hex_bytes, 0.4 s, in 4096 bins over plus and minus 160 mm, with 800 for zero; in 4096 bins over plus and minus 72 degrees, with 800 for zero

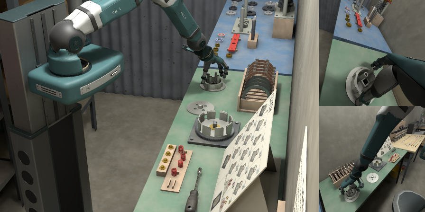R 211 1002 1957, -3 100 3, 83 0 56, 94, tips 15 -8 124, 24 101 125, 6 102 125. Base. Camera 1041, -1 50 86, 100 2 0

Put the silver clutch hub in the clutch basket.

7FF80386A8008008000AA7FF8197FB7FF7DF8088007E0800800800800
